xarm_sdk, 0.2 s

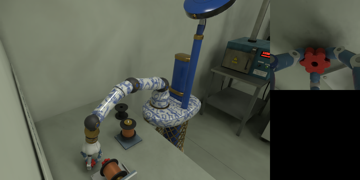R 721 158 27, 17 4 -98, -43 90 -3, 35, tips 0 -25 146, 23 13 146, -21 12 146. Base. Camera 888 740 796, -53 -69 -49, -80 61 2
arm.set_servo_cartesian([721.4, 158.5, 26.9, -178.1, 9.9, -154.4])
arm.set_gripper_position(207)
arm.move_thumb(0.0, -25.2, 146.2)
arm.move_index(22.7, 12.7, 146.4)
arm.move_middle(-21.5, 12.4, 146.4)
base.move(0.0, 0.0, 0.0)

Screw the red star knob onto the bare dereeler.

arm.set_servo_cartesian([715.3, 157.3, 56.5, -178.4, 9.5, -155.4])
arm.set_gripper_position(120)
arm.move_thumb(0.0, -13.6, 142.0)
arm.move_index(6.7, 4.7, 139.4)
arm.move_middle(-5.5, 2.4, 138.4)
base.move(-0.1, 0.0, 0.0)
